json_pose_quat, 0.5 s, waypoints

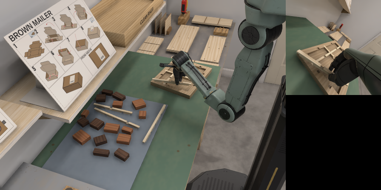R 437 -290 69, 2 -1 -100, 11 -99 1, 6, tips 20 43 148, 31 68 150, 7 68 149, -13 52 68. Base. Camera 122 996 1050, 30 -71 -64, -93 -36 -3
{"arm": {"position": [0.437, -0.290, 0.069], "rotation": [0.005, 0.998, 0.055, 0.011], "gripper": 0.006, "thumb": [0.020, 0.043, 0.148], "index": [0.031, 0.068, 0.150], "middle": [0.007, 0.068, 0.149], "ring": [-0.013, 0.052, 0.068]}, "base": [0.000, 0.000, 0.000]}

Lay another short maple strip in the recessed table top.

{"arm": {"position": [0.424, -0.337, 0.063], "rotation": [0.009, 0.996, -0.089, 0.007], "gripper": 0.000, "thumb": [0.022, 0.063, 0.141], "index": [0.029, 0.058, 0.146], "middle": [0.007, 0.060, 0.146], "ring": [-0.013, 0.051, 0.068]}, "base": [0.000, 0.000, -0.001]}
